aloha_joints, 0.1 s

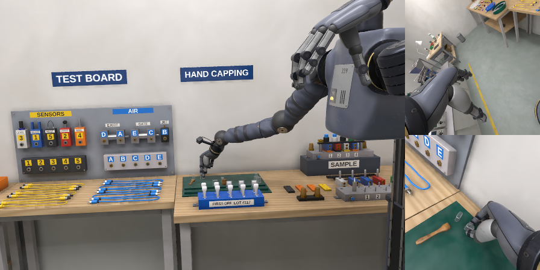R joints 17 48 2 43 29 -39 49, 479 -736 24, 23 7 -97, 34 -94 1, 2, tips 15 33 125, 16 57 127, 6 43 74, -10 40 66, -22 39 59. L joints 68 122 -30 139 112 -74 29, 291 365 485, 0 0 -100, -100 0 0, 96, tips 15 12 123, 21 -106 124, 4 -106 125, -13 -107 122, -28 -104 102. Torso joints 807. Base. Camera 539 986 505, -4 -99 -17, -100 4 -4
[1.187, 2.128, -0.516, 2.424, 1.960, -1.284, 0.510, 1.00, 0.015, 0.012, 0.123, 0.021, -0.106, 0.124, 0.004, -0.106, 0.125, -0.013, -0.107, 0.122, -0.028, -0.104, 0.102, 0.298, 0.843, 0.038, 0.748, 0.503, -0.676, 0.862, 0.02, 0.015, 0.033, 0.125, 0.016, 0.057, 0.127, 0.006, 0.043, 0.074, -0.010, 0.040, 0.066, -0.022, 0.039, 0.059, 0.807, 0.000, 0.000, 0.000]

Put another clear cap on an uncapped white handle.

[1.186, 2.127, -0.515, 2.424, 1.960, -1.284, 0.512, 1.00, 0.015, 0.012, 0.123, 0.021, -0.106, 0.124, 0.004, -0.106, 0.125, -0.013, -0.107, 0.122, -0.028, -0.104, 0.102, 0.300, 0.842, 0.037, 0.744, 0.504, -0.675, 0.860, 0.00, 0.016, 0.041, 0.123, 0.018, 0.048, 0.123, 0.006, 0.043, 0.072, -0.010, 0.040, 0.064, -0.021, 0.039, 0.058, 0.807, 0.000, 0.000, 0.000]
